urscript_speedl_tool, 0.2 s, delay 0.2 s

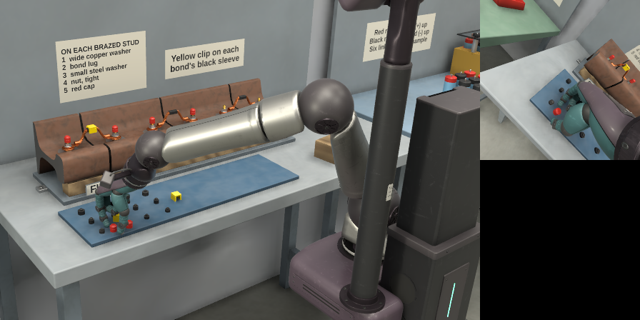R -245 714 1209, 0 100 0, -80 1 60, 16, tips 15 25 124, 15 68 125, 6 44 74, -10 41 66, -21 40 59. Base. Camera 1539, 2 41 91, 100 -4 0

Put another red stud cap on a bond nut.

speedl(in_tool([0.000, 0.000, 0.000, 0.00, 0.00, 0.00]), a=5)
rq_move(237)
set_thumb([0.000, 0.008, 0.000])
set_index([0.000, -0.011, 0.001])
set_middle([0.000, 0.000, 0.000])
set_ring([0.000, 0.000, 0.000])
set_little([0.000, 0.000, 0.000])
set_base([0.000, 0.000, 0.00])
